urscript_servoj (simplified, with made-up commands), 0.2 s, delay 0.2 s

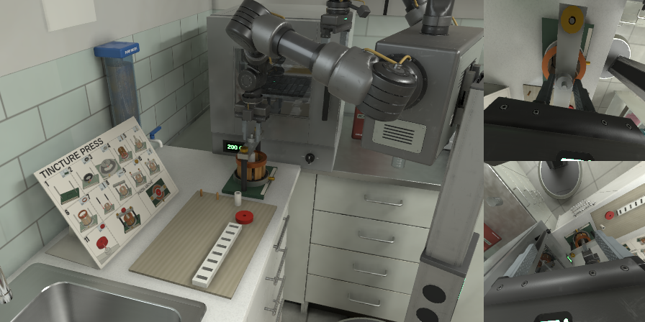R joints 140 7 -88 119 -67 47 -147, 316 -21 1386, 0 0 -100, 0 100 0, 110. L joints 108 0 -129 86 -52 20 -81, 552 58 1089, 0 0 -100, -98 -22 0, 35. Torso joints 909. Base. Camera -175 1093 1650, 53 -71 -46, -80 -60 0
right: servoj([2.4487, 0.1300, -1.5339, 2.0801, -1.1751, 0.8127, -2.5712])
right: rq_move(0)
left: servoj([1.8834, -0.0006, -2.2458, 1.4993, -0.9137, 0.3557, -1.4062])
left: rq_move(173)
set_torso([0.909])
set_base([0.000, 0.000, 0.0000])

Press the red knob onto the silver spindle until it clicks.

right: servoj([2.4490, 0.1308, -1.5328, 2.0820, -1.1747, 0.8127, -2.5694])
left: servoj([1.9058, 0.0015, -2.2372, 1.5084, -0.9222, 0.3717, -1.4067])
left: rq_move(152)
set_base([0.000, 0.000, 0.0002])
